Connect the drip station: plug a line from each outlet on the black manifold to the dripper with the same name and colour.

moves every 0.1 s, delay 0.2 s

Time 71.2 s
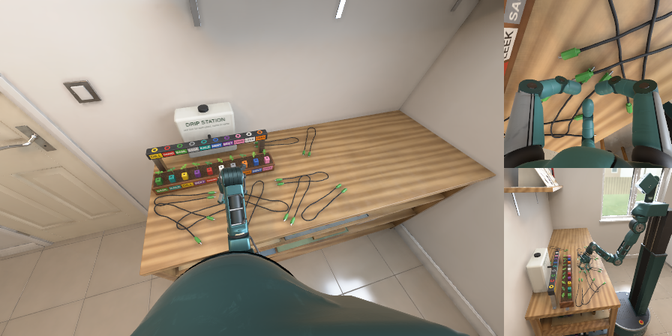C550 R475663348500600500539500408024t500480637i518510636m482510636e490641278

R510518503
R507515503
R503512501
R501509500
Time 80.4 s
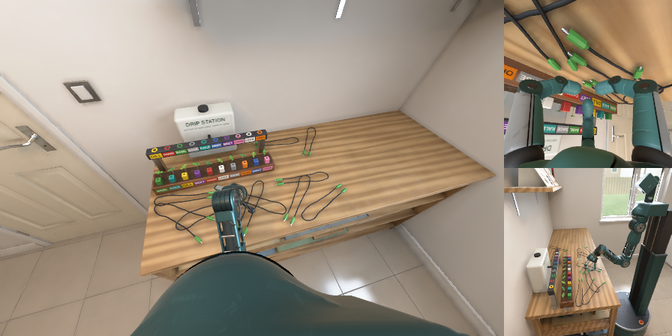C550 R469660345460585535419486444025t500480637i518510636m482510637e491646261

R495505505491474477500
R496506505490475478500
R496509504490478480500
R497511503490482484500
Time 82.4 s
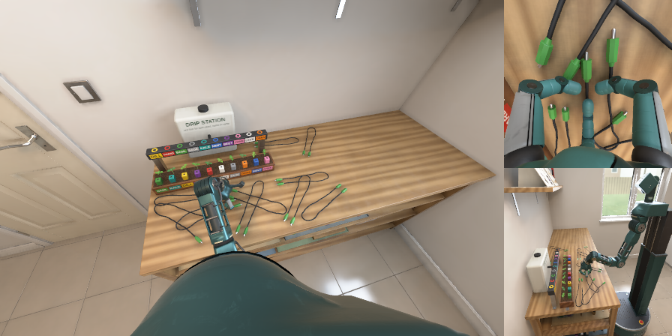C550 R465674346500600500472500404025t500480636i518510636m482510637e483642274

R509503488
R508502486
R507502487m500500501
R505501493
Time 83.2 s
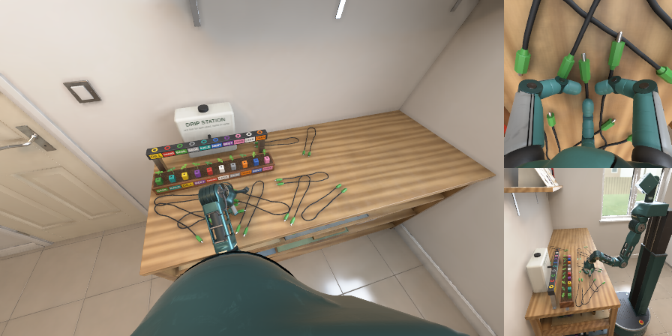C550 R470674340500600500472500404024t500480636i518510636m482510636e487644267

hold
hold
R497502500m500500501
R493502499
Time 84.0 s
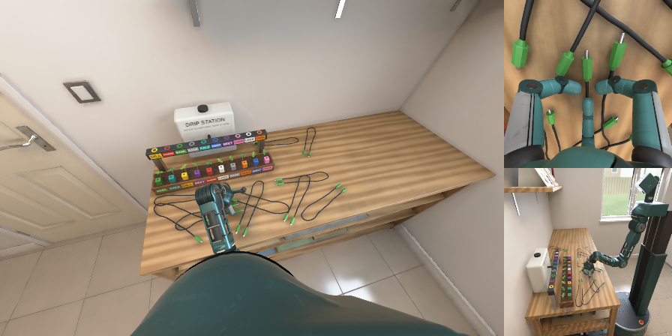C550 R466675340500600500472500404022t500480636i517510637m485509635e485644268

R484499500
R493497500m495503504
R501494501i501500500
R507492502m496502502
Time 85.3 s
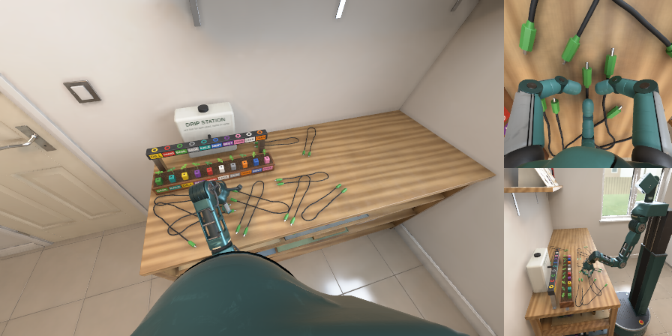C550 R463672341500600500472500404025t500480637i518510636m482511637e483643271

R502503501503500489500
R501503500503500489500
R501505500502500493500
R500506501
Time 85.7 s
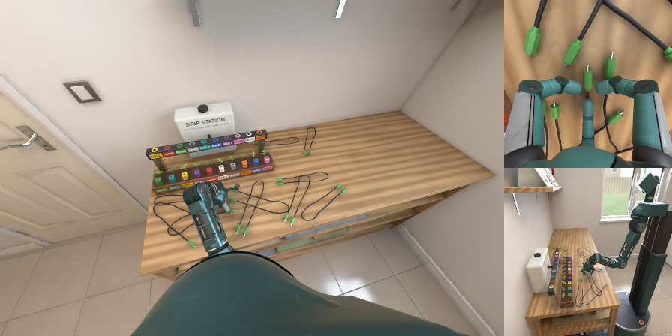C550 R464672341512599503472506404025t500480637i518510636m482510637e482643270

R499504503
R498502506m500500501
R497502510
R497501510
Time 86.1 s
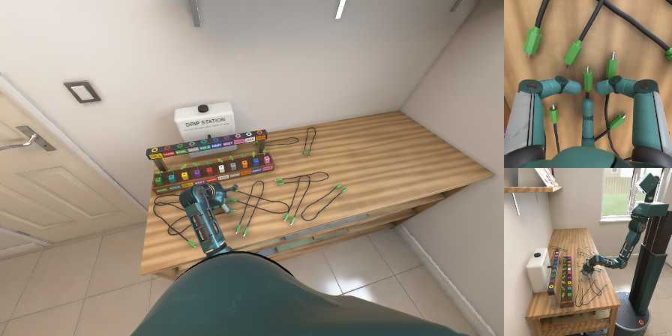C550 R464674342516599504473509404024t500480637i518510636m483510635e481643270

R498499507
R499497503m498501502
R500496501499500504500m498501502
R500496500498500509500m498501502
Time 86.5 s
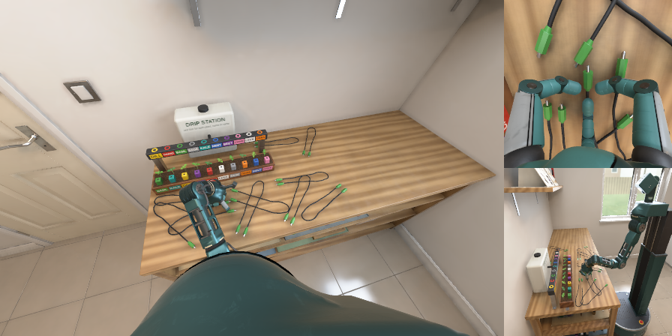C550 R463673345516599504472509404024t500480637i518510636m484509636e480642272

R501496500497500511500
R501497499497500511500m500500499
hold
hold
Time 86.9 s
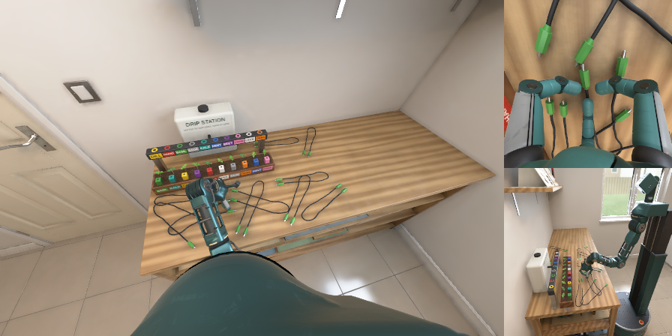C550 R463672345504600501472502404025t500480637i518510636m482510638e481642273

hold
R502503502500495500500
R504507504500491501500
R504509503500493500500
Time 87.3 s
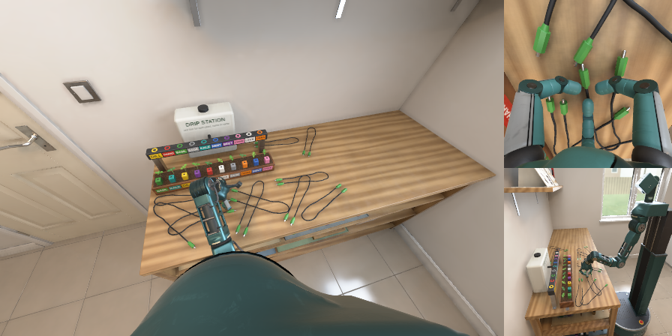C550 R463672345501600500472500404024t500480637i518510636m482510636e482642274

R502508501
R500506500
R500504500m500500501
hold
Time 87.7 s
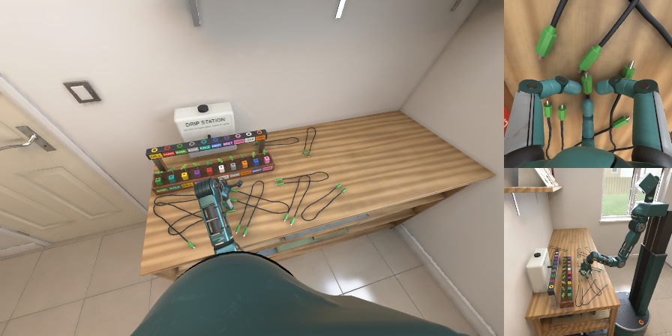C550 R464675346500600500481500402024t500480637i518510636m483510635e484643273

Rm499501503
hold
R501503500m499501504
Rt500503500i498499500m500500503
Rt500505500i496498500m503498502
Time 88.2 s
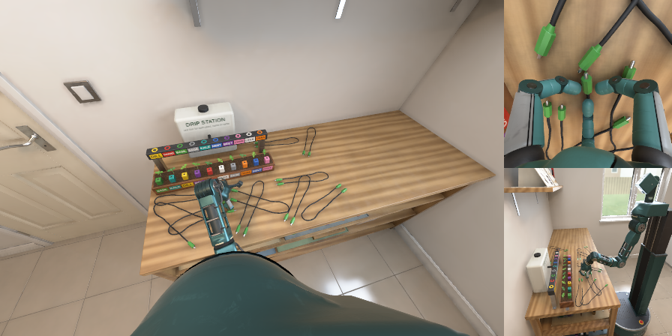C550 R464675346500600500481500402024t500480637i518510636m483510635e484643273

Rt500505500
Rt500504500i496498500m499501501
Rt500499500i496498500
Rt500499500i499500500m499500501
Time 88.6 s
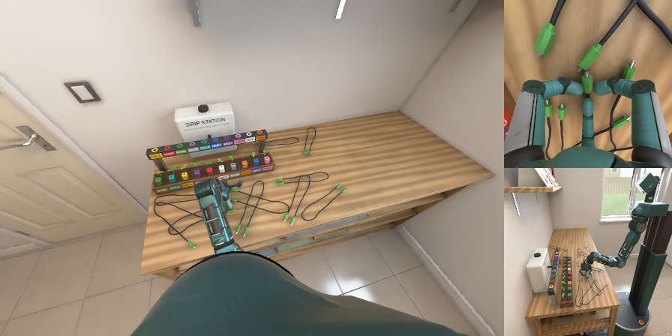C550 R464675346500600501481501402018t500484637i515509636m484509635e484643273

Rt500504497i494497496m506497498
Rt500510493i489494491m512493493
Rt500513491i485491487m516491489
R501499501m515491490
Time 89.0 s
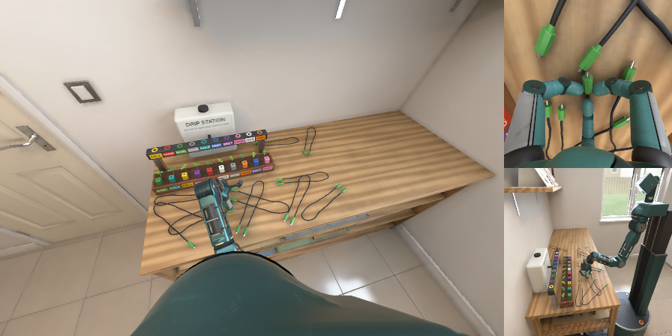C550 R464675346500600501481500402017t500484636i513508636m484509634e484643273

R500493500t500510494i487492490m507496497
R500487500500500500500t500506497i491495495m497502505
R500484500t500507496i490494493m498501503
R500480500t500508495i489494492
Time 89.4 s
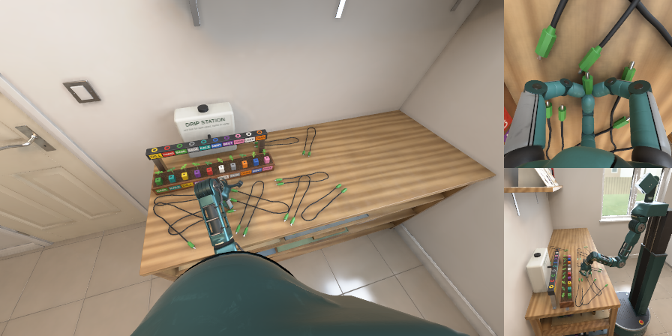C550 R464674346500600500480500402005t500486635i513507635m497502627e484642272

R500480500m501500500
R500486500
hold
hold
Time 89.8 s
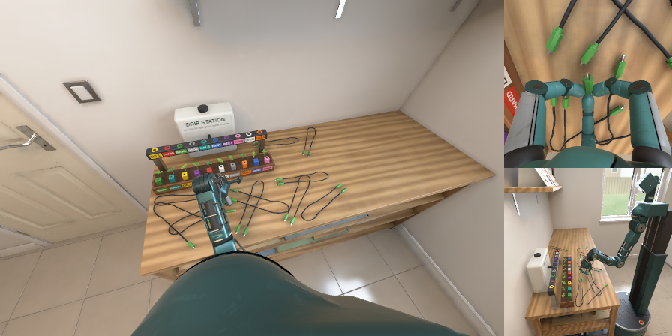C550 R464666346500600500480500402006t500487635i513507636m495503629e483641276

hold
R490486500507507508500
R479472500515515516500
R475467500517519521500
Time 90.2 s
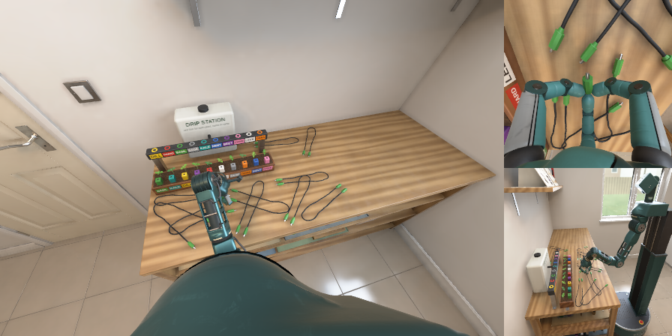C550 R464665346500600500480500402006t500487635i513507636m495503629e482641276

R474468501516521523500t500509494i487493490m502499498
R472472502514522525500t500508495i489494492m501500499
R470475504512522526500
R468479506510522527500t500506496i491495493m497501502
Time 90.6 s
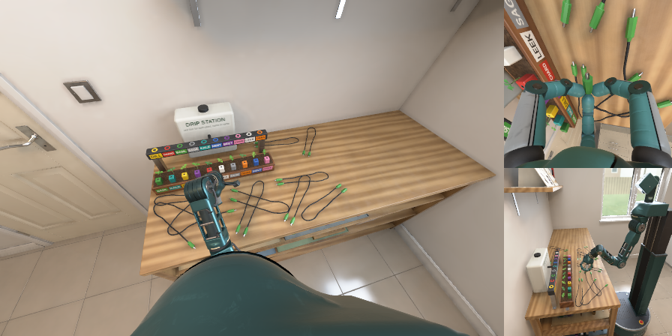C550 R454652347476594525454512412006t500487635i513507636m496502629e482643272

R465482508509522528500t500504498i493496496m496503504
R462485509508522529500i493496495
R460488510507522529500
R457492512507522528500t500505497m499500500
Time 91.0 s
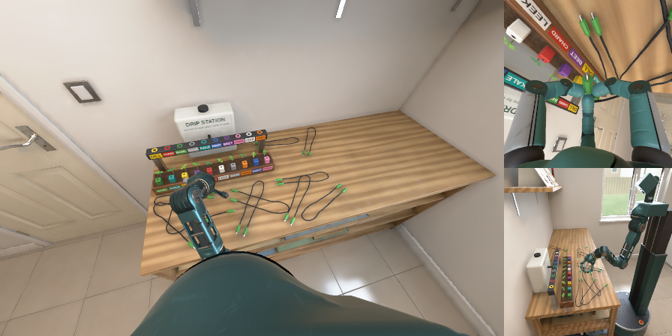C550 R439642350456574551426501433007t500486636i513507636m494503630e480643268

R455495514507522527500
R454496515507521526500
R453497515508520524500
R453497516508518520500
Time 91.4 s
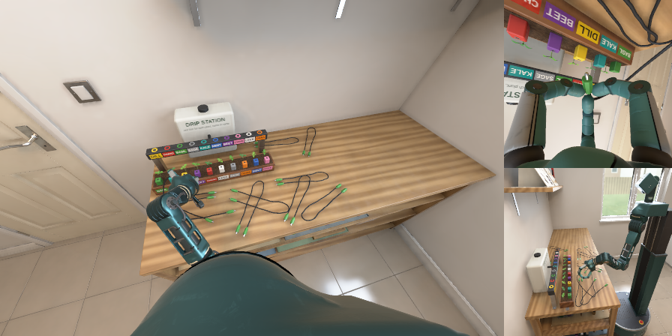C550 R421638355451548573413473459009t500486636i513508636m492505632e473642268

R454497516507517517500t500506496i491495494m501499499
R456499518506515512500t500507495i489494492m503498498
R461501520504513507500t500508494i488493491m504497497
R473503518502509502500t500510493i486493489m505497496
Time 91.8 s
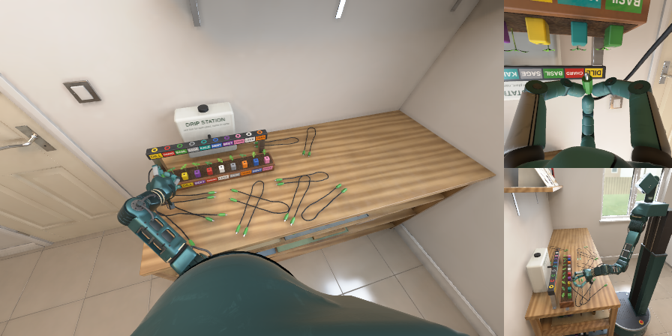C550 R402636363462525589416451478009t500486636i513508636m492504632e459635272

R486504514499505498500t500511493i485492488m505497497
R496504508t500510493i486492489m502499499
R500501503499501499500t500508495i488494492m498501503
hold
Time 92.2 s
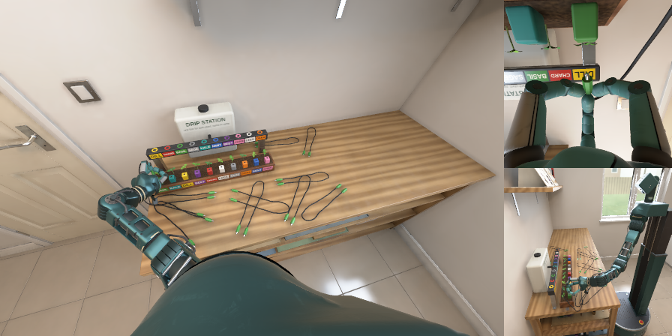C550 R390637370474520595416448488005t500487635i513507636m497502629e445624278

Ri488494491
Rm498501501
hold
hold
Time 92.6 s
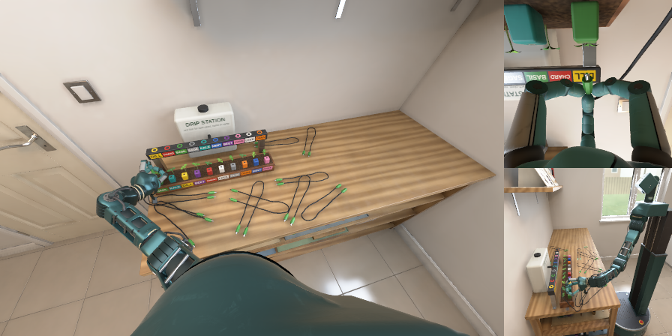C550 R389637371475521595415448489005t500487636i513507636m496502630e444622279

R500504501500500501500
R499509503m501499499
R499511503500500501500t500504497i493496495m497501502
R499510503499500501500
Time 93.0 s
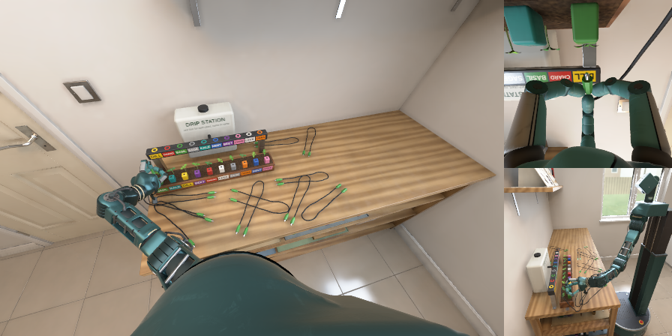C550 R389638371475521595415448489007t500487636i513507636m494503630e444622279

R500510502
R500509501t500505497
R500509500
R500508499
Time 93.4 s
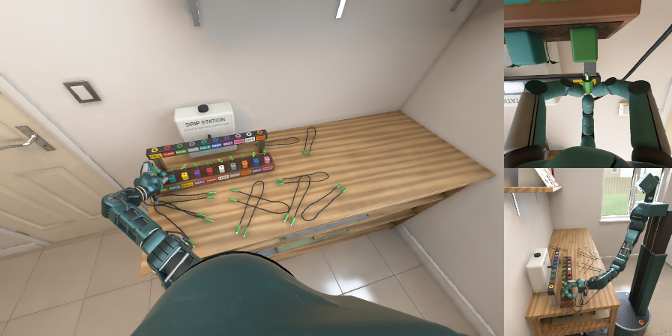C550 R389642372475521594416447490009t500486636i513507636m492504632e444622280

R500506499
R500505499
R501506496t500506496i491495493m502499499
R502506493t500508495i489494492m503498498
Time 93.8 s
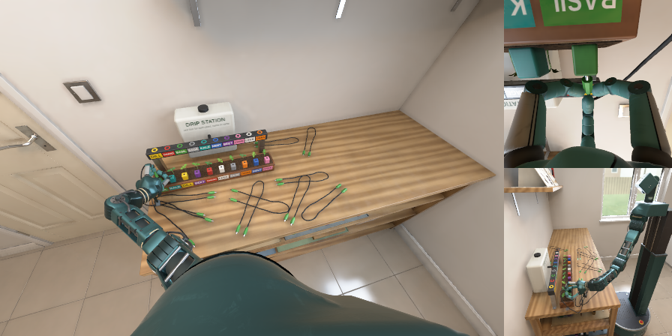C550 R389645372475521595416447489009t500486636i513507636m492505632e444622280

R503507490t500509494i488493490m505497496
R502505490t500510493i486492489m505497496
R503507489t500511492i484491487m505497497
R504509488t500511491i483490486
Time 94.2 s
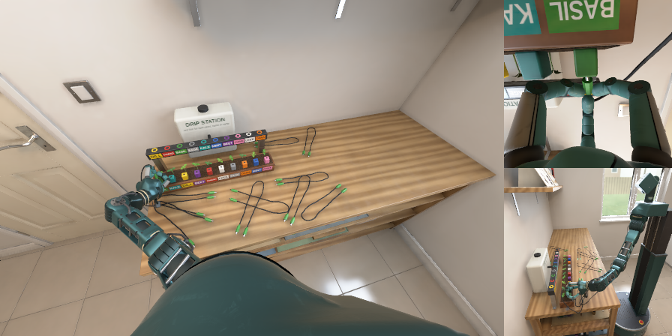C550 R389646371475520595416447489007t500487636i513507636m494503630e444623279

R503512490i483490485m503498499
R502515493t500514490i482489485m507496497
R501517494
R502519494
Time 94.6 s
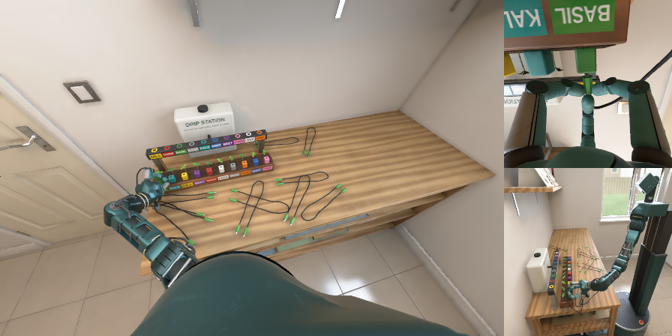C550 R390646368475519595417446489006t500487637i513508637m495503628e445625277

R502521495t500515489i481489484
R502523495
Rt500515488i480488482m507496498
hold
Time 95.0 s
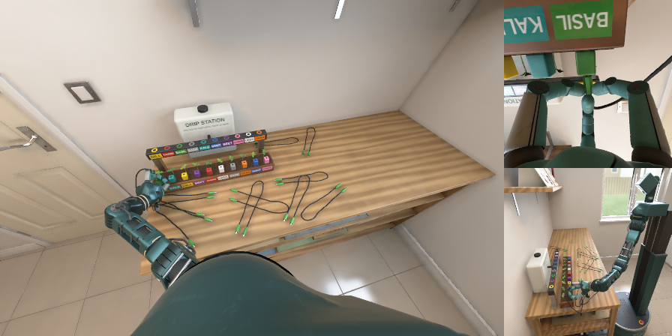C550 R390647367475519595417446488005t500487638i513508638m496502627e445626277

hold
R500512497
R500506498t500516488i479488482m502499502
R500502499498500498500
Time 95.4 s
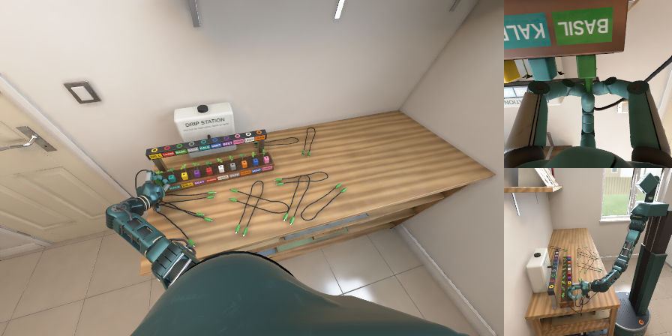C550 R390648368475518595417445488003t500488638i513508638m502499625e445626277

R500499499
R500499499t500510491i484491487m496502504
R500499499t500500496i495497494m487507509
Rt500492498i503502497m481511510
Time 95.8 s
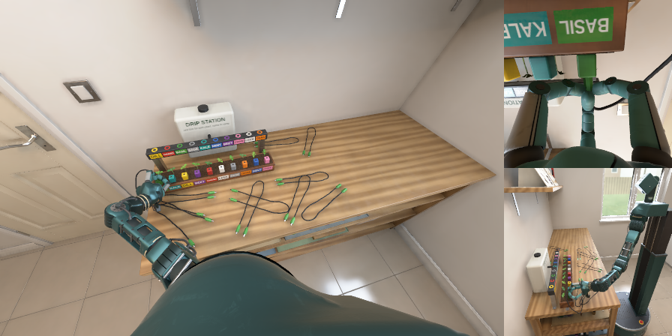C550 R391647367475521595416447490004t500488638i513508639m502499626e446626276

Rt500492499i504503498m480512511
Rt500493499i505503498m482510508
R500498501t500497500i503502500m485508506
Rt500500499i501500500m487507505
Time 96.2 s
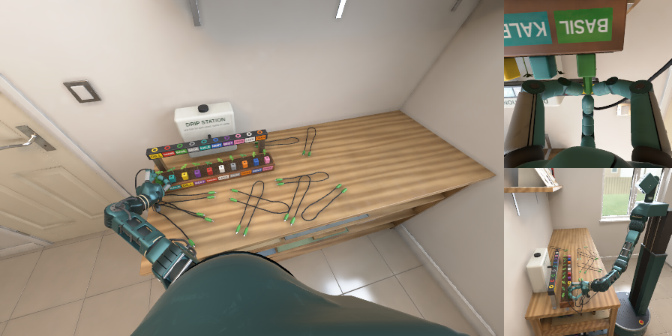C550 R391647367475521595416447490015t500482637i515509636m490506632e447626276

Rt500501500m489506505
R501496498
R502493494m492505505
R503490488m494503504
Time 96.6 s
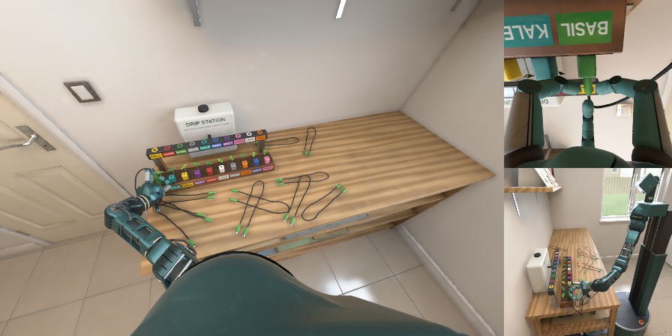C550 R391648366475521594416447490026t500479636i518510636m481511635e447626276

R505489482m501499501
R507487476m507496498
R507485473m508496497
R507485473
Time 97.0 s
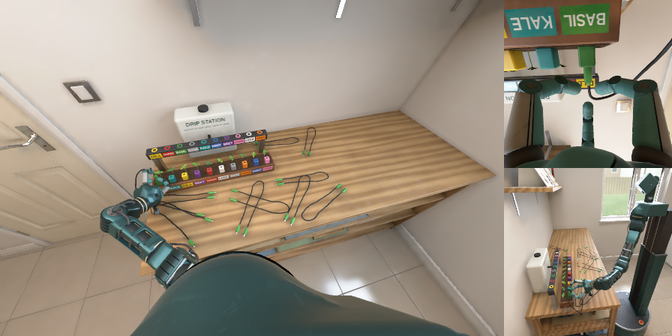C550 R392644361475521595416447490031t500479637i518510636m474515640e449629272

R507486475
R505492485
R501497495
hold
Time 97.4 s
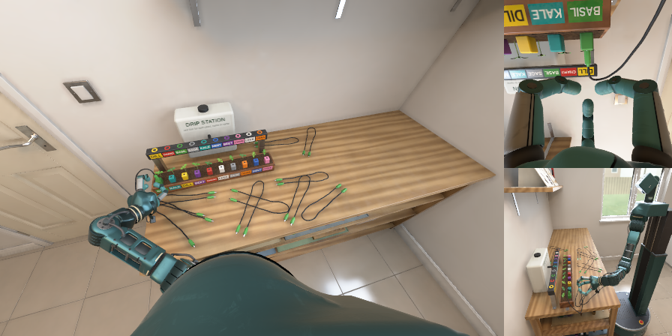C550 R395638350475521594416447489025t500479637i518510636m482511637e452633266

hold
R508502485501501513500
R516503472502503526500
R526506472501506532500
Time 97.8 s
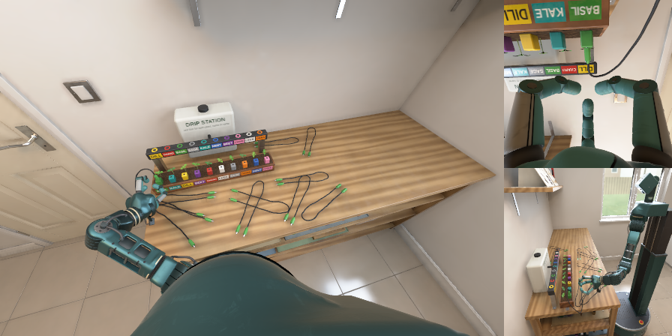C550 R396637349475521595416447490025t500479637i518510636m482510637e453634266

R531507482500510532500
R532510491498513532500
R530511497496515532500
R529510500495517531500
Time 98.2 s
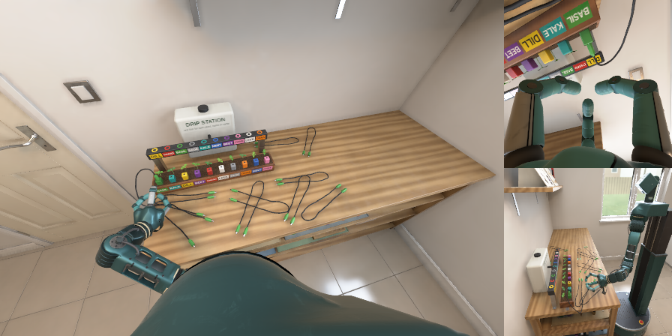C550 R405639339477509597444417495025t500479637i518510636m482510637e465641259

R528508502495519529500
R526507503495519529500
R524507504494519529500
R523507505494520528500
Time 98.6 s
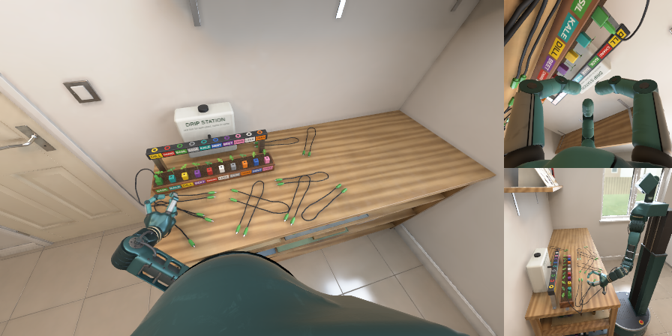C550 R418643338498509600487401509025t500479637i518510636m482510637e473644256

R522506505494521528500
R522506504494522527500
R522505504494522527500
R521505505494522527500
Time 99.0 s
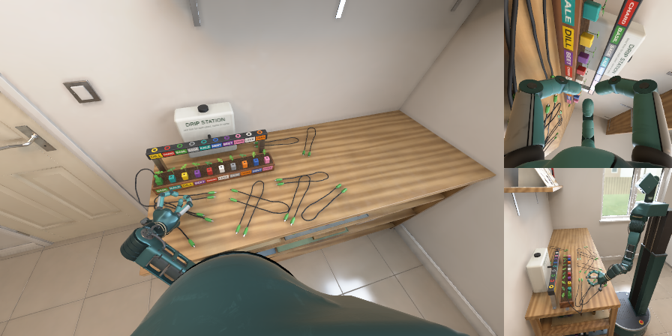C550 R429646340520522595532406515025t500479637i518510636m482510637e475644258

R521505505494522527500
R521505505493523526500
R521505504493523525500
R521505504494523525500
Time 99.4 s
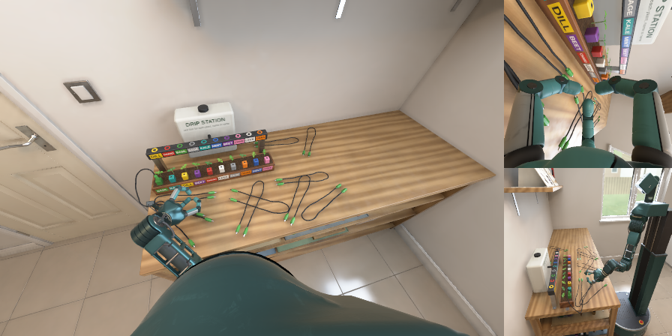C550 R438649341537542583569428505025t500479637i518510636m482510637e476644260

R522506505494524525500
R522505505493525524500
R523505505493525524500
R523506505493525523500
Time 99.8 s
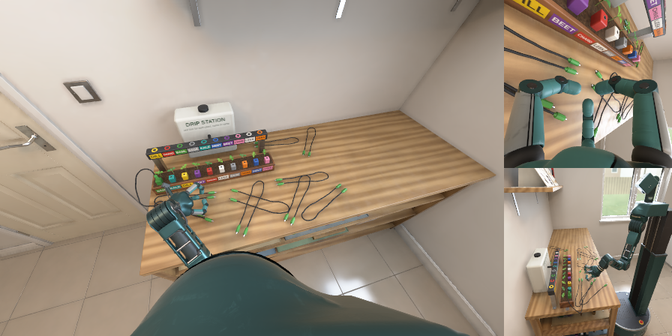C550 R448652343543564563589458483025t500479637i518510636m482510637e477644264

R524506505493525523500
R524506505493526523500
R525507505493526522500
R526508506492526521500
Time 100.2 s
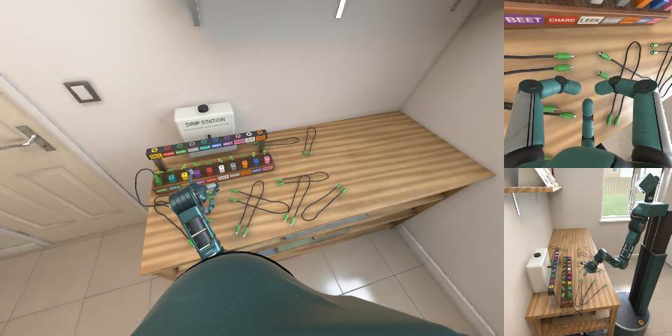C550 R457655344536584540587485453025t500479637i518510636m482510637e481643268

R526509505491527520500
R525510505491526518500
R524511504492523516500
R519511503493518513500
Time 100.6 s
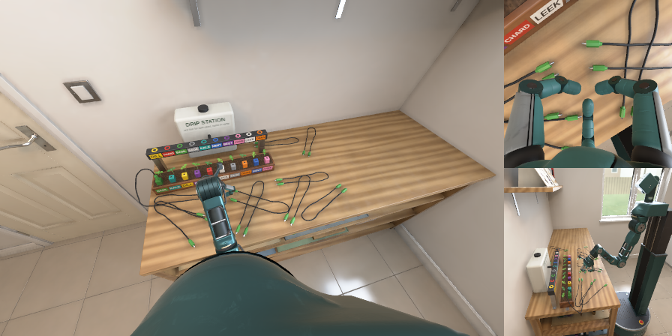C550 R468659346518597518564503423025t500479637i518510636m482510637e486643272

R513510502494512509500
R507509502495507504500
R503509501495504502500
R501506501
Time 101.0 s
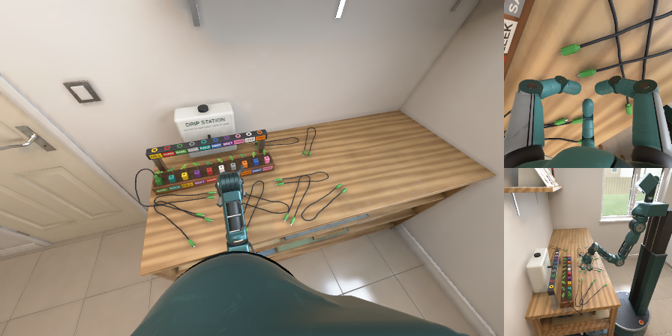C550 R475663347501600504540504408025t500479637i518510636m482510637e490643274

hold
hold
hold
R505509501500498500500
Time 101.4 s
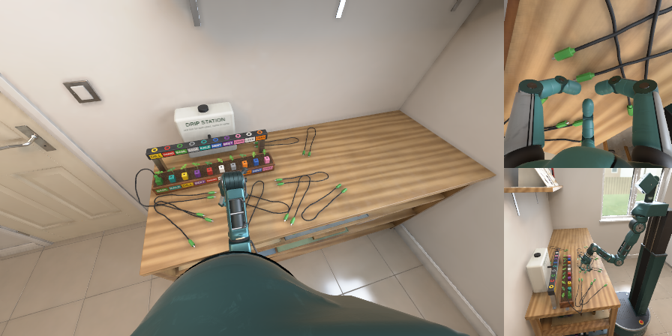C550 R476666347500600500536500407025t500479637i518510636m482510637e491642275

R511519502500496500500
R511520502
R507516501
R503512500
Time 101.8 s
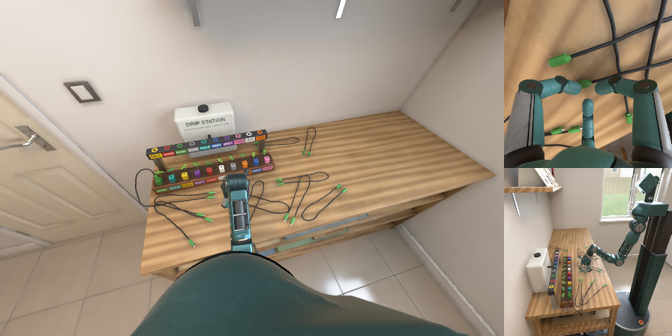C550 R479671347500600500539500408025t500479637i518510636m482510637e492643273

R501509500
R500505500
R499504500
Ri501501503
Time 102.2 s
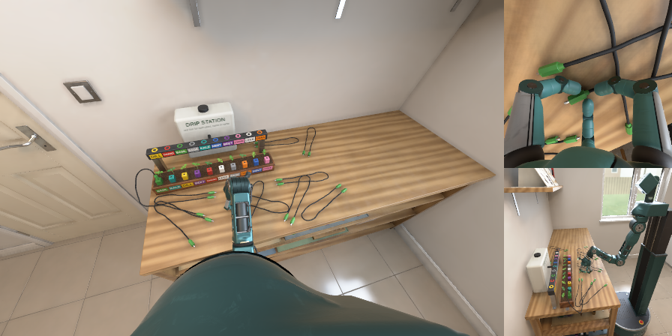C550 R480675348500600500539500408024t500479637i517510635m482510637e493644272

hold
Rt500504500i502501503m505497500
Rt500505500i502501502
Rt500505500m505497499
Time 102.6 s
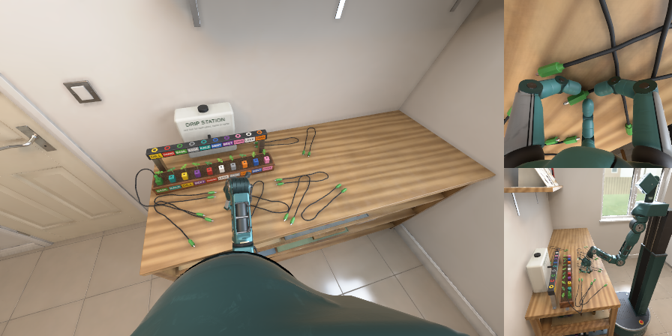C550 R480675348500600500539500408024t500480637i517510634m482510637e492644272

Rt500498499m505497499
Rt500500499i502501502m501500499
Rt500505497i496498499m506496495
Rt500511494i490494495m512493490
